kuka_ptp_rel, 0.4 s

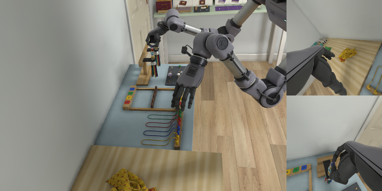R joints 25 15 93 -1 -80 61, 619 -398 245, 30 27 -91, 59 -81 -5, 2, tips 15 32 109, 22 56 110, 5 43 68, -12 41 61, -27 39 55. L joints 30 8 115 160 111 -147, 560 266 330, 9 0 -100, -67 -74 -7, 96, tips 15 12 123, 26 -105 124, 5 -106 125, -16 -106 122, -40 -102 103. Torso joints 599. Base. Camera 711 1066 934, 0 -82 -58, -99 8 -11

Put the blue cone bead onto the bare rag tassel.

R: GRIP(3.7)
R: SET_thumb({thumb_x -0.4, thumb_y -3.9, thumb_z 0.8})
R: SET_index({index_x 0.0, index_y 3.1, index_z 1.3})
